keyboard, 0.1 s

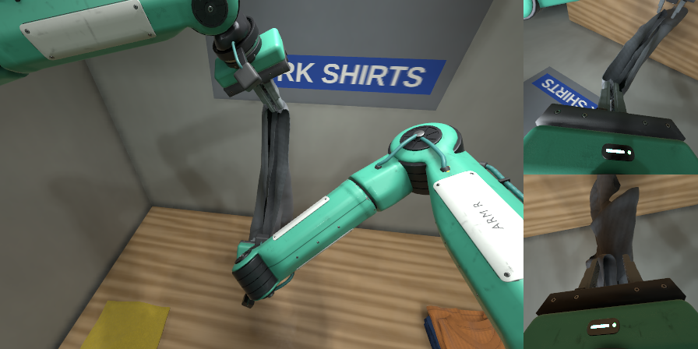R 7 570 368, 9 66 75, -99 0 12, 45. L 25 183 428, 44 82 37, -90 43 11, 4. Base. Head 3 40. Camera 1744, 0 65 76, 100 0 0

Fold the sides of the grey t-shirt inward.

R> f4 w3 L> x4
